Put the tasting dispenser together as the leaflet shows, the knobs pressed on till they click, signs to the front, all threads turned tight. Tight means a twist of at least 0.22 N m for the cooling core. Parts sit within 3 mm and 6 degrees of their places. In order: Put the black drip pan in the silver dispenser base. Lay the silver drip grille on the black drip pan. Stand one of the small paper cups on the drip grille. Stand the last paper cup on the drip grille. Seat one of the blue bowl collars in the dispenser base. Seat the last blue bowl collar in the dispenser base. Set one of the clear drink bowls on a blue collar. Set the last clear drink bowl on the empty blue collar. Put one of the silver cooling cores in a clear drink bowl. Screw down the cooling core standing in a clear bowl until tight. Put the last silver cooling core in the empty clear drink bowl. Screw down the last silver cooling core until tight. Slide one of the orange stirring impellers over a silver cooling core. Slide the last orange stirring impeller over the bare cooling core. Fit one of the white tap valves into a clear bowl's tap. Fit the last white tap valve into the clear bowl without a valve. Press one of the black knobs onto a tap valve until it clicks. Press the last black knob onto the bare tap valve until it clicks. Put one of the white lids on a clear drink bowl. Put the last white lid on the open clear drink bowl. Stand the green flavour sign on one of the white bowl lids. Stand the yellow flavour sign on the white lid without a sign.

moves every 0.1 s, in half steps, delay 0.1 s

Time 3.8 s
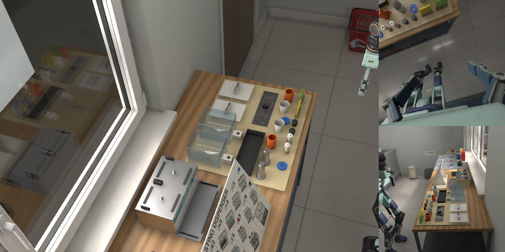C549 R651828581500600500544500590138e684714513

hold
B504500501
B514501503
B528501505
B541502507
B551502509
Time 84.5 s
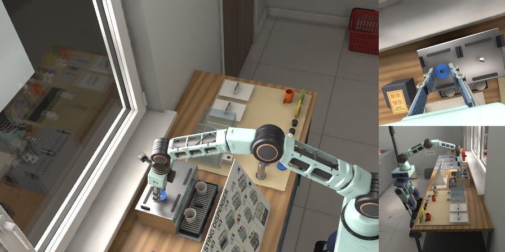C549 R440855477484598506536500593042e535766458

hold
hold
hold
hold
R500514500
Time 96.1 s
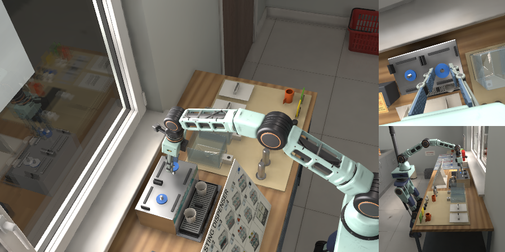C549 R452850507484599506536500593042e541762467

hold
hold
hold
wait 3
R499508503
R498514505
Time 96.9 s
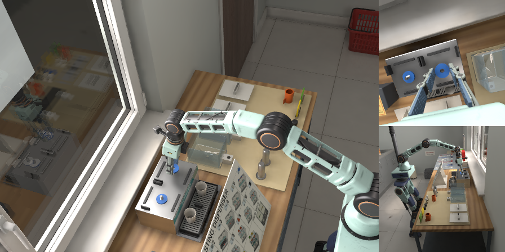C549 R452852507484598506536500593042e541762467

R499514503
R500510500502500499500
R500510500
R500510500
hold
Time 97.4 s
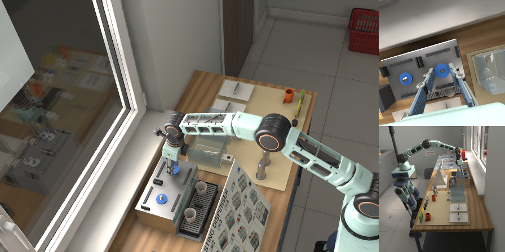C549 R452856507484598507536499593042e540764467

hold
R500500500
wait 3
R500512500
R500524500
R500526500
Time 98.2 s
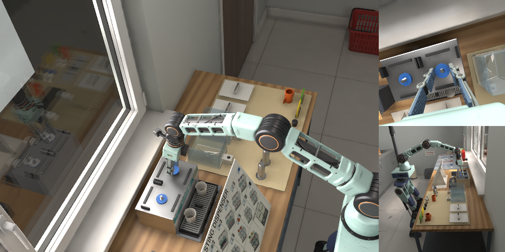C549 R452857507484598507536499593042e540765467

R500516500
hold
hold
hold
R500506500499500498513
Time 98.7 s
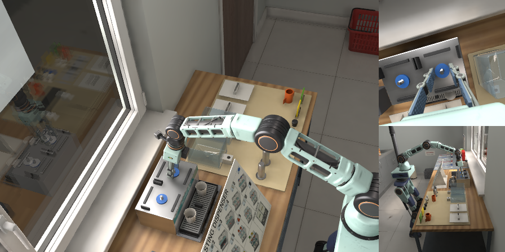C549 R452860507484598507536499593042e539766468

hold
hold
hold
hold
hold
R499482498500500500540
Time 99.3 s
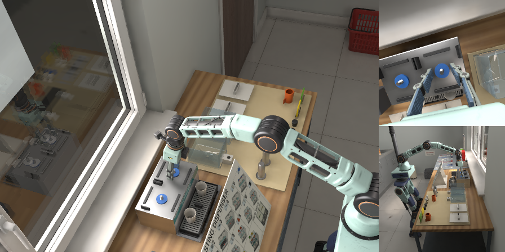C549 R452861508485599507536499593055e539767468

R503462503500500500540
R519454523501500502540
R539464547500500500540
R557482566498500501540
R566498577498500501539
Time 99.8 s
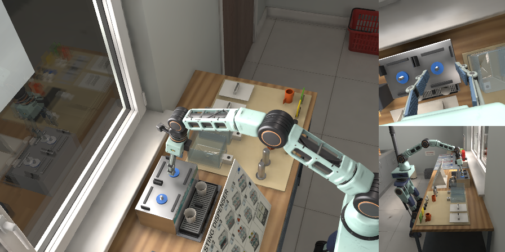C549 R456853512484598507536499593087e543761469

R573506583
R572506582
R570506582
R568508581
R565518574500500500500
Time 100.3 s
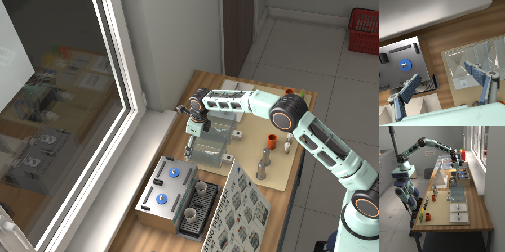C549 R475853534483598506536500593126e554756481

R557528564
R531536537
R512536515
R501524502
hold
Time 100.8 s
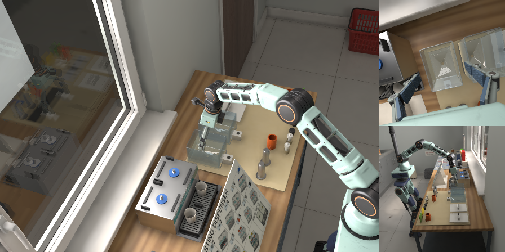C549 R487861548483598506536501593126e559760489

hold
hold
hold
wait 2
R503518497
R504536494
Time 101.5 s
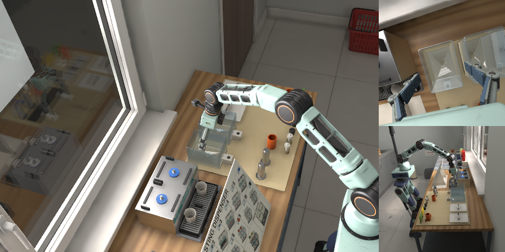C549 R487862548483598506536500593126e559760489

R502538495
R501526497
R502514499
R500504500502500499500
hold
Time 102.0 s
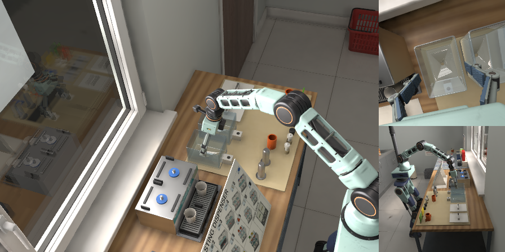C549 R488869547484598506536500593126e558763490

hold
hold
R501500502500500500460
R500500500500500500460
R500500500500500500460
R500500500500500500460
